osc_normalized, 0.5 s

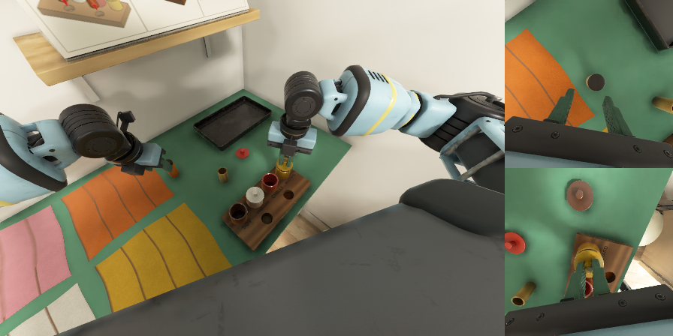R 456 -216 86, 0 0 -100, -58 -82 0, 13. L 558 142 81, 29 -12 -95, -37 -93 0, 49. Base. Head -19 54. Camera 196 -24 481, 55 -19 -81, -32 -95 0

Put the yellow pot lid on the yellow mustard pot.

[-0.002, 0.000, -0.029, 0.000, 0.000, 0.000, 0.86, 0.000, 0.000, 0.000, 0.000, 0.000, 0.000, 0.12, 0.000, 0.000, 0.000, 0.000, 0.000]
